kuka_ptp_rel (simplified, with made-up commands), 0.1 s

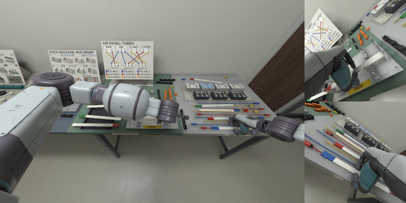R joints 88 95 -99 118 40 -29 53, 514 -533 818, 0 1 -100, 100 -1 0, 5, tips 24 39 132, 27 75 134, 8 54 86. L joints 100 24 -102 123 37 -101 100, 559 -35 882, -1 19 -98, -100 -6 0, 5, tips 24 -39 133, 27 -74 136, 9 -56 78. Torso joints 476. Base. Head 0 48. Camera 196 1 1437, 67 0 -74, 0 -100 0

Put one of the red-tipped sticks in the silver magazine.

R: PTP_REL {A1 -0.04, A2 -0.03, A3 -0.07, A4 -0.04, A5 -0.10, A6 0.06, A7 0.08}
R: GRIP(2.4)
L: PTP_REL {A1 -0.61, A2 -0.15, A3 -0.60, A4 -0.58, A5 -0.80, A6 0.52, A7 0.19}
L: GRIP(0.0)
